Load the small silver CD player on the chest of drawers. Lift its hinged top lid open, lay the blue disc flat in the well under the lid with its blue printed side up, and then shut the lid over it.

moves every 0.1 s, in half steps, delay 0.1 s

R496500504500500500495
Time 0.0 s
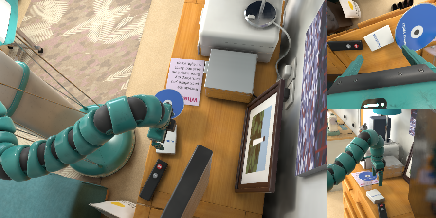C568 R471731314505600503528496596110e412677298

R505504518502504499500
R533490526505516488485
R565474536511528477500
R585464553514538470487
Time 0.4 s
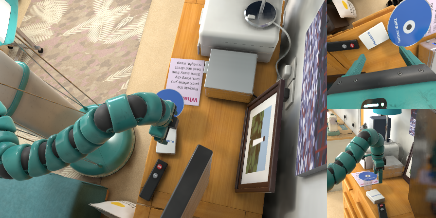C568 R475729318510599505535492593095e413677298

R587464575517544467500
R584464590517546467488
R572468598519548466500
R561474599519550466487
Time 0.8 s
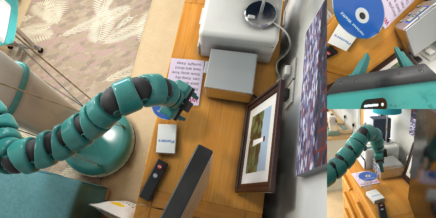C568 R493723334532594510558472576071e417674307

R545482598520550465500
R533488600520550465488
R507506611518536473500e526678684
R488526627516532478500e515682716
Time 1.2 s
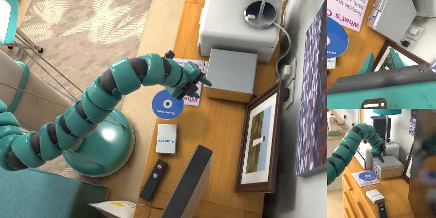C568 R504716345554584506571450550046e417677317

R475540615518540482500e496666719
R469552590521548483500e485646700
R462560575520550486492e474624679
R457564582521552480500e458612669
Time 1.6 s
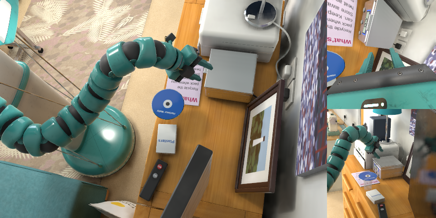C568 R505716360565576504571438535038e416695342

R457556593519550475500e450594646
R465536591516540474500e460576607
R475526575514532475500e482572581
R486532539510532479500e507570550
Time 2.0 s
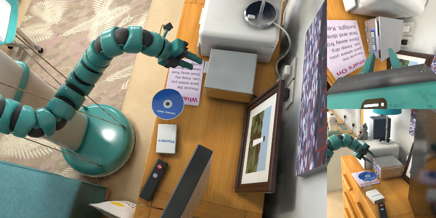C568 R498728375574567492568426501038e401713375

R493520526507524483500e515552521
R495512516504514489500
R496504509499506494500
R496500504498502496500
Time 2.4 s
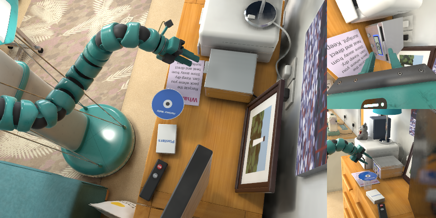C568 R497733380577561484560421487038e396724386

hold
hold
R500498504
R513504498
R529512490
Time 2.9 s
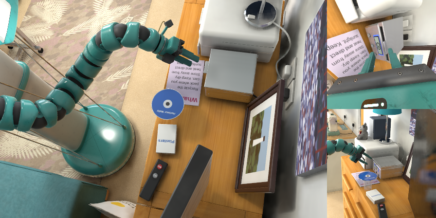C568 R497733380578561483559420487038e396725387

R547520483501502497500
R555524481501502497500
R547518483
R533502490
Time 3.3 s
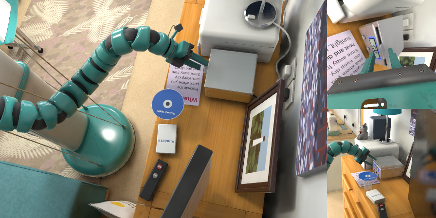C568 R506737377578560482558420486038e404726381

R516470496501498497500
R504442503500494496500
R507420505498490492500
R520406503496488488500
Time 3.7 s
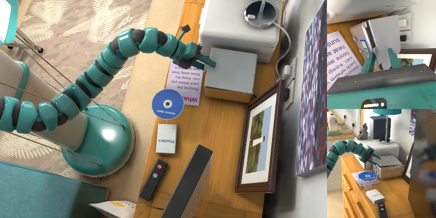C568 R511733375578560483558420487038e409722377

R532398497496486484500
R540400495496484484500
R546412493497484486500
R550424493498486487500
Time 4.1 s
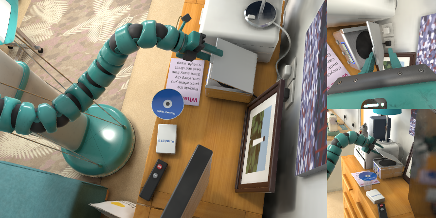C568 R518713374585552489552415493038e415711371

R555438493498486487500e568440417
R556444492498486487500e567438419
R546460490e561442435
R536476495500496496500e554450452
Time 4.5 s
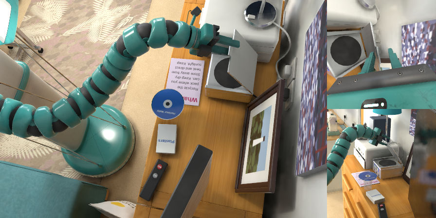C568 R530699371589545497545411499038e424700359

R523484502
R515492504
R506498508
R502498508
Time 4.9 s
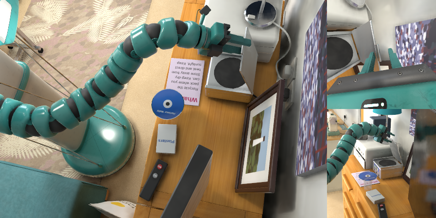C568 R537695369590544498544410499038e429694354

hold
hold
hold
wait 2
R498502514
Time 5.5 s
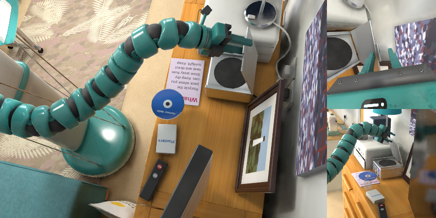C568 R537695369590544498544410498038e429693353

R497502517
R496502518
hold
hold
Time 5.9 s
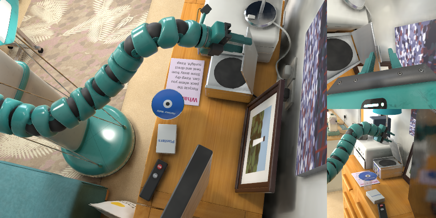C568 R537695370590544498544410498038e429693354

hold
R473492514497498499496
R446486516497500499500
R423498516496506497500
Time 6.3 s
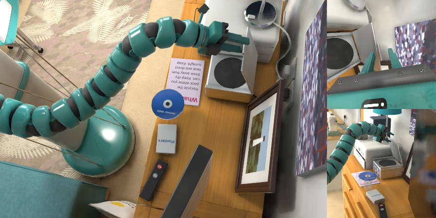C568 R533693370590544499544410498038e428694355

R413512515495514494500e464552548
R406530509494522492500
R403538504494526492504
R401544499494530492500
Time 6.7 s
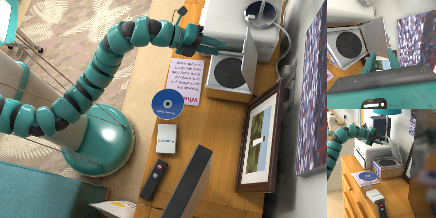C568 R515697369591540488540409494034e414706368

R399544495494532492506
R394546495493532490500
R394548493494532492500
R394546491494532492500
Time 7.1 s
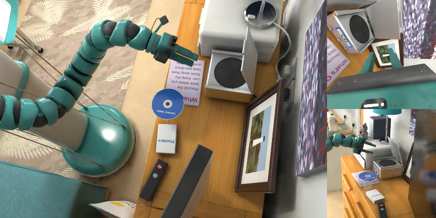C568 R495708366588535467533406489040e394720388

R394544491495532489504
R395546492495532491500
R394546491495534491500e464570514
R402542491495532491500
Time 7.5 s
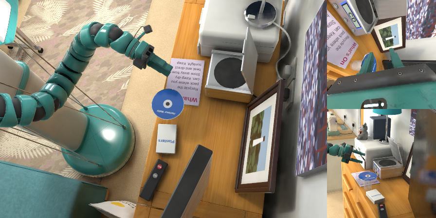C568 R473718363580529448525404484044e378735399

R413540492495526494500
R433530491497522495500
R453522495498516496503
R470514497499510498500
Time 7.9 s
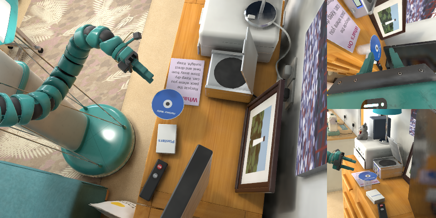C568 R457726360571524434517403483044e367746402

R482508500
R490504503
R495502503500502500503
hold
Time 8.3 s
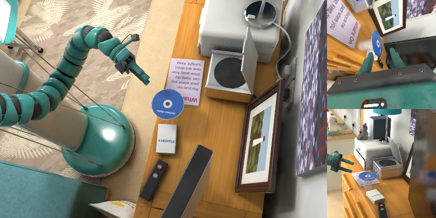C568 R454727360569524432517403483047e365749402

hold
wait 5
R497500499
R496498496
hold
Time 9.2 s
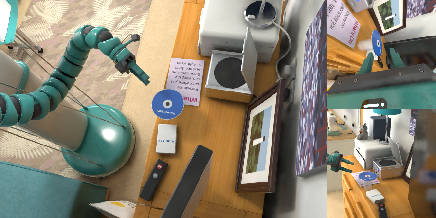C568 R454727360569524431517403483047e365749402

hold
hold
R505514493496500496500
R512528480492500493500
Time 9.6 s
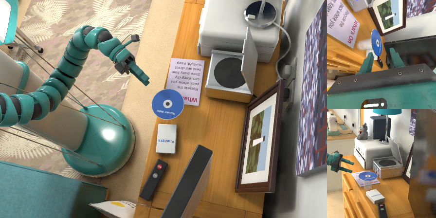C568 R454727359569523431516403483047e365749402

R519538470489500492500
R523536466490500489500
R527524469e539528458
R525510474e544504471
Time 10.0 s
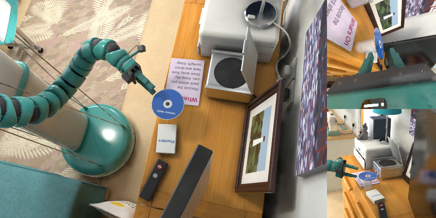C568 R459735352570514430510401490047e367759394

R515502486
hold
R496498502
R496498502497500499460
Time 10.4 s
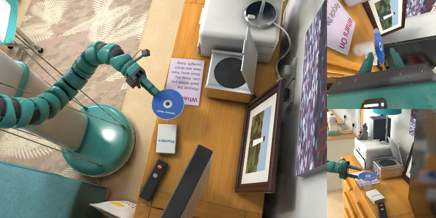C568 R462735349570514430510401490047e369759392

R497500504497500499460
R497500504500500500460
R497500504500498500460
R496500502500498500476
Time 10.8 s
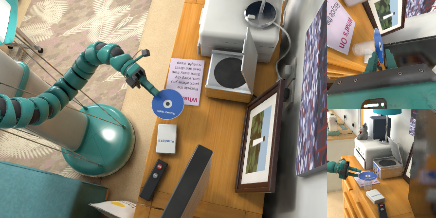C568 R462735349570514430510401490013e369760392

hold
hold
hold
hold
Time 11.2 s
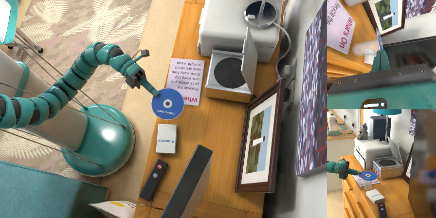C568 R462735349570514430510401490000e369759391

hold
R497484504
R503468505
R528464520501490502500
R556470532502480504500
R578480544503472505500
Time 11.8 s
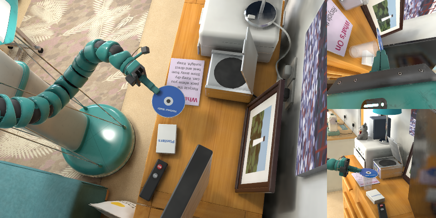C568 R465730351572515432511401490000e371755393

R591488551505468506500
R595492555505466506500
R596494552505464506500e578456463
R591502546503466505500
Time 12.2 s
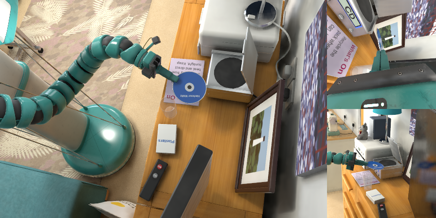C568 R484727360584520449517402490000e381746393

R584506543502466504500
R580510534504470503500
R575514529503472501500
R565516523500476500500
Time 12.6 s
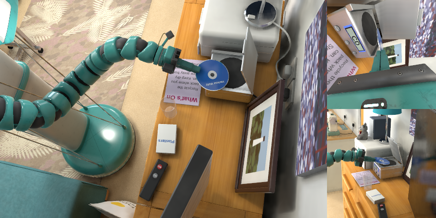C568 R503728368592524469523403493000e392740386

R554520518500478500500
R539514514500484500500
R526510512500488500500
R512506510
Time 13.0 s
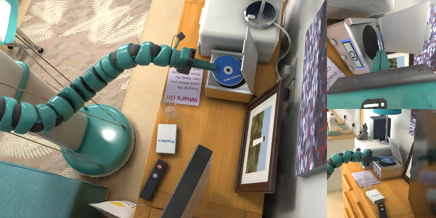C568 R515730371595524481524403496000e400739378

R504502507
R499498507501496497500
hold
hold
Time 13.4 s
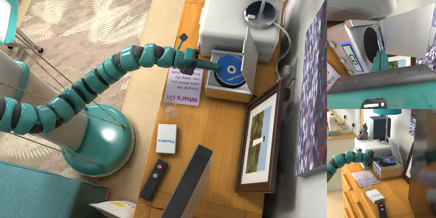C568 R518732372596524484524403496000e402739376

hold
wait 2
R495494512
R496492513
hold
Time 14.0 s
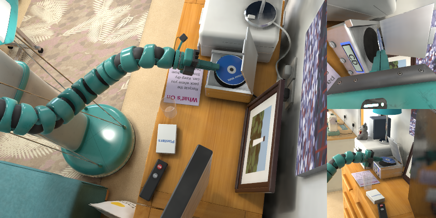C568 R518732372596524485524403496000e402739376

hold
hold
R496502506
R499506507
R502510508
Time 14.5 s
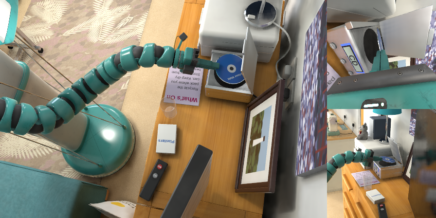C568 R518732372596524485524403496000e402739376

R503508505500498500522
R500504504
hold
hold
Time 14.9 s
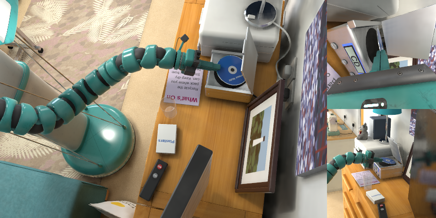C568 R519734372596524485524403496000e403740375

hold
hold
R496498509498500501500
R491502509500500509500
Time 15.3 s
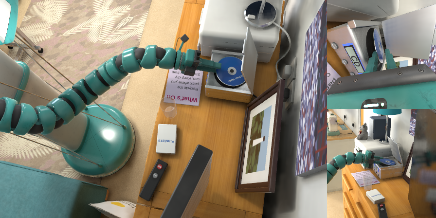C568 R519734372596524485524403496022e402740375

R484504508502498517500e533468472
R478502509504498521500e535458471
R477498512504498521500
R484498513
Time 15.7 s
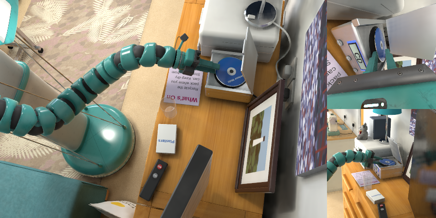C568 R517735372593535486534406494022e402735375

R492496511500498504500
hold
hold
hold
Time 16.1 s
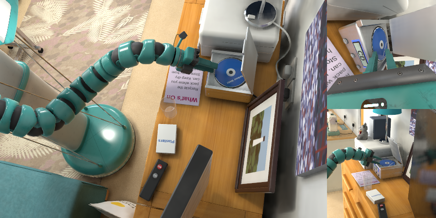C568 R515735373590541486540409494022e403732375

hold
R497498508
R496498506
R496498506499500498500
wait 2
